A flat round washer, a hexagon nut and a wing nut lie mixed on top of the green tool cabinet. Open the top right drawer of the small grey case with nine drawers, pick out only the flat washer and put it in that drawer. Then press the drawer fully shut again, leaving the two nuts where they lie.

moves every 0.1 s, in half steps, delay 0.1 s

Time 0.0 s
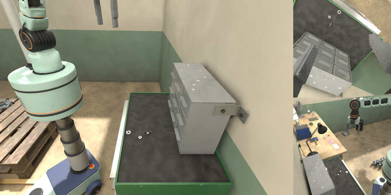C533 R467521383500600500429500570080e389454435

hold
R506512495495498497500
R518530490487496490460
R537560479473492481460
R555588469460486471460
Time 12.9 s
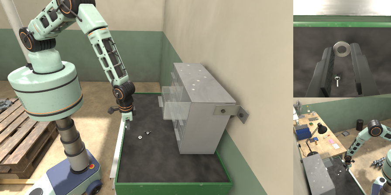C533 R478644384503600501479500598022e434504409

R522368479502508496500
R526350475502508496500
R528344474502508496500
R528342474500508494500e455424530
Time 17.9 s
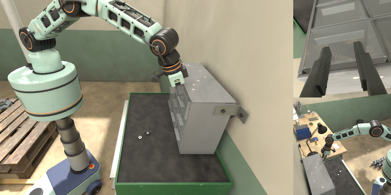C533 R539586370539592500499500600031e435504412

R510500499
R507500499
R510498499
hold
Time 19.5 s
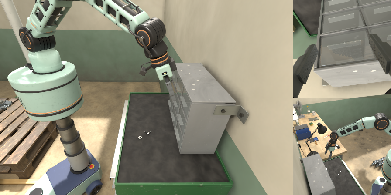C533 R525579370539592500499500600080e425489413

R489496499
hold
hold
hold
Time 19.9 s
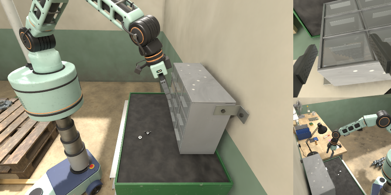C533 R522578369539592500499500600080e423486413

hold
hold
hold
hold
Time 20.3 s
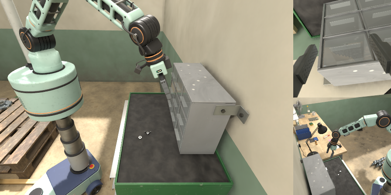C533 R522578370539592500499500600080e423486413

hold
hold
hold
hold
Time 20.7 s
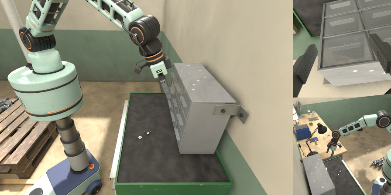C533 R522578370539592500499500600080e423486413

done
